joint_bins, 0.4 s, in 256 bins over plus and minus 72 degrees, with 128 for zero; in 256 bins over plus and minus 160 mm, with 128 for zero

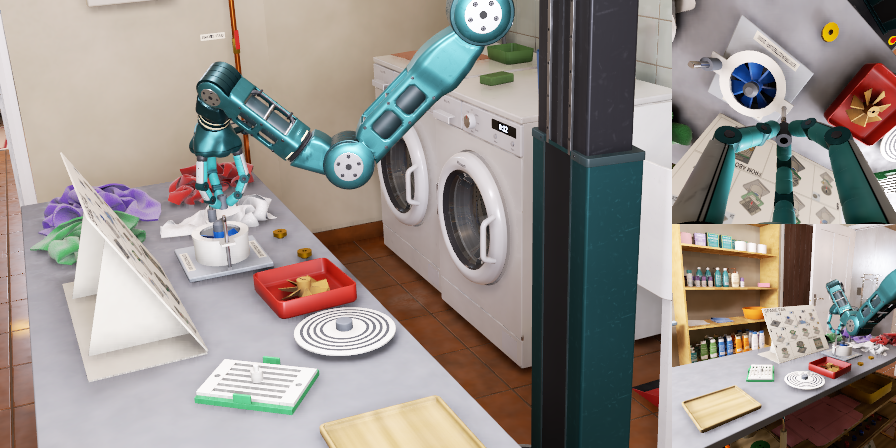R joints 13 38 94 -37 -108 -136, 538 -173 973, 0 0 -100, -23 97 0, 13, tips 0 -15 151, 13 7 151, -13 8 151. Torso joints 668. Base. Camera 625 1483 1514, -17 -92 -35, -98 20 -7

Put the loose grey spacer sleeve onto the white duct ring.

128 126 127 129 130 130 1 128 128 128 128 127 128 128 128 128 128 128 128 128
